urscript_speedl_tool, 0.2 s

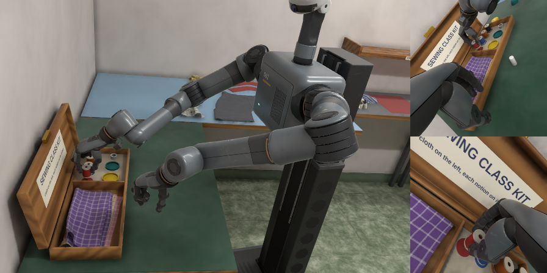R -327 751 1039, -10 99 -1, -99 -10 -11, 21, tips 17 26 123, 25 63 126, 6 64 124, -14 43 56. L -75 687 813, 0 100 -1, 84 0 -54, 40, tips 17 -19 124, 26 -75 125, 6 -75 125, -13 -40 67. Camera 1625, 6 48 87, 99 -12 0

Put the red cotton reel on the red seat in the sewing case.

speedl(in_tool([0.001, -0.001, 0.017, 0.00, 0.00, 0.00]), a=5) # right
rq_move(240) # right
set_thumb([-0.008, 0.004, 0.001]) # right
set_index([0.000, 0.000, 0.000]) # right
set_middle([0.000, 0.000, 0.000]) # right
set_ring([0.000, 0.000, 0.000]) # right
speedl(in_tool([0.000, 0.000, 0.000, 0.00, 0.00, 0.00]), a=5) # left
rq_move(149) # left
set_thumb([0.000, 0.000, 0.000]) # left
set_index([0.000, 0.000, 0.000]) # left
set_middle([0.000, 0.000, 0.000]) # left
set_ring([0.000, 0.000, 0.000]) # left
